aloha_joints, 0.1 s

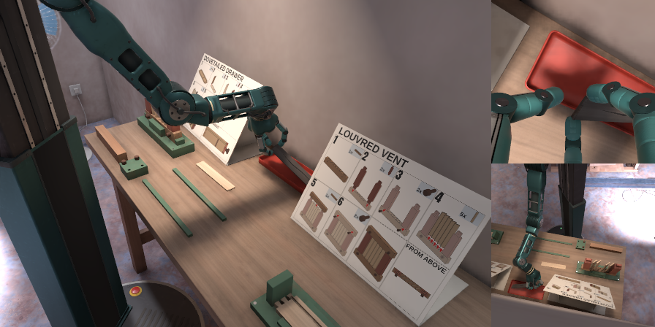R joints -44 26 60 45 -73 68, 406 424 94, 26 31 -91, 75 -66 -1, 31, tips 0 -21 151, 22 13 152, -22 13 152. Torso joints 770. Base. Camera 601 -656 737, -22 81 -55, 97 25 -1
[-0.764, 0.461, 1.054, 0.782, -1.278, 1.185, 0.21, 0.000, -0.021, 0.151, 0.022, 0.013, 0.152, -0.022, 0.013, 0.152, 0.770, 0.000, 0.000, 0.000]

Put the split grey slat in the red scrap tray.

[-0.801, 0.509, 0.859, 0.807, -1.119, 1.086, 0.11, 0.000, -0.021, 0.150, 0.016, 0.009, 0.149, -0.016, 0.009, 0.150, 0.770, 0.000, 0.000, 0.000]
